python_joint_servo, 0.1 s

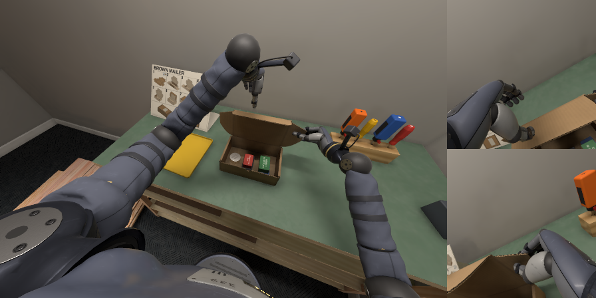R joints 25 23 -17 99 47 -43 63, 649 -109 1065, 30 89 -34, 95 -32 0, 0, tips 15 35 124, 19 48 124, 4 51 124, -12 55 121, -28 59 109. L joints 66 15 -38 101 26 -103 47, 622 73 1200, 20 -10 -97, -98 -5 -20, 58, tips 15 -10 125, 21 -83 126, 4 -82 126, -13 -82 122, -27 -82 111. Torso joints 765. Base. Head 19 49. Camera 124 23 1474, 62 22 -75, 33 -94 0
right.servo_j([0.443, 0.395, -0.293, 1.733, 0.812, -0.754, 1.099])
right.gripper.move(0.000)
right.move_thumb(0.015, 0.035, 0.124)
right.move_index(0.019, 0.048, 0.124)
right.move_middle(0.004, 0.051, 0.124)
right.move_ring(-0.012, 0.055, 0.121)
right.move_little(-0.028, 0.059, 0.109)
left.servo_j([1.156, 0.262, -0.661, 1.758, 0.446, -1.795, 0.825])
left.gripper.move(0.058)
left.move_thumb(0.015, -0.010, 0.125)
left.move_index(0.021, -0.083, 0.126)
left.move_middle(0.004, -0.082, 0.126)
left.move_ring(-0.013, -0.082, 0.122)
left.move_little(-0.027, -0.082, 0.111)
torso.move(0.765)
base.move(0.000, 0.000, 0.000)
head.move(0.335, 0.849)

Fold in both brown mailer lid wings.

right.servo_j([0.442, 0.397, -0.292, 1.730, 0.815, -0.754, 1.098])
right.move_thumb(0.017, 0.049, 0.119)
right.move_index(0.020, 0.039, 0.121)
right.move_middle(0.004, 0.048, 0.123)
right.move_ring(-0.012, 0.054, 0.121)
right.move_little(-0.028, 0.058, 0.109)
left.servo_j([0.999, 0.369, -0.480, 1.882, 0.513, -1.707, 0.897])
left.gripper.move(0.041)
left.move_thumb(0.015, -0.020, 0.125)
left.move_index(0.021, -0.072, 0.126)
left.move_middle(0.004, -0.075, 0.126)
left.move_ring(-0.013, -0.077, 0.122)
left.move_little(-0.027, -0.078, 0.109)
head.move(0.334, 0.849)
